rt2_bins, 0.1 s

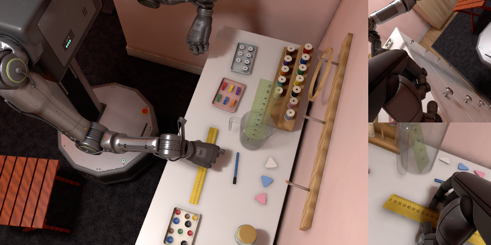R 664 -140 843, -2 34 -94, 100 6 0, 15, tips 21 31 129, 22 77 130, 8 52 80, -11 48 72, -25 47 65. L 494 250 897, 20 -5 -98, 18 98 -1, 0, tips 20 -27 128, 24 -39 94, 7 -52 88, -12 -48 79, -26 -46 71. Camera 793 -599 2208, -17 36 -92, 94 34 -5

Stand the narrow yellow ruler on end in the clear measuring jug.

0 128 128 136 128 128 128 254 128 125 130 127 131 130 128 128 127 128 128 128 128 128 127 128 128 128 128 128 128 254 128 128 128 128 128 128 128 128 128 128 128 128 128 128 128
